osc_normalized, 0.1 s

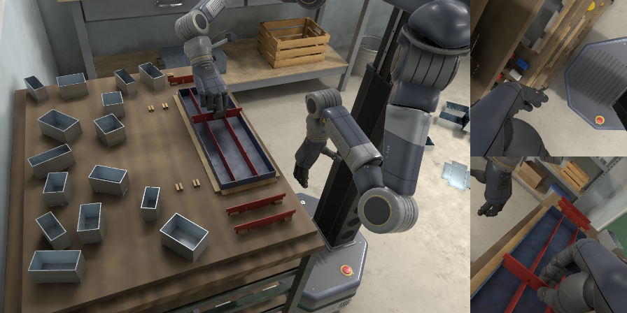R 398 -96 944, -2 10 -99, -10 99 10, 0, tips 16 40 124, 23 54 125, 7 52 125, -10 43 56, -22 42 51. L 140 89 820, -60 23 -76, -75 15 64, 96, tips 15 12 123, 21 -106 124, 4 -106 125, -13 -107 122, -28 -104 102. Base. Camera 684 667 1576, -30 -65 -70, -93 36 6

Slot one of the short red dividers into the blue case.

[-0.002, 0.002, -0.022, 0.000, 0.000, 0.000, 1.00, 0.000, 0.000, 0.000, 0.000, 0.000, 0.000, 0.000, 0.000, 0.000, 0.000, 0.000, 0.000, 0.000, 0.000, 0.000, 0.000, 0.000, 0.000, 0.000, 0.000, 0.000, -1.00, 0.000, 0.000, 0.000, 0.000, 0.000, 0.000, 0.000, 0.000, 0.000, 0.000, 0.000, 0.000, 0.000, 0.000, 0.000, 0.000, 0.000, 0.000]
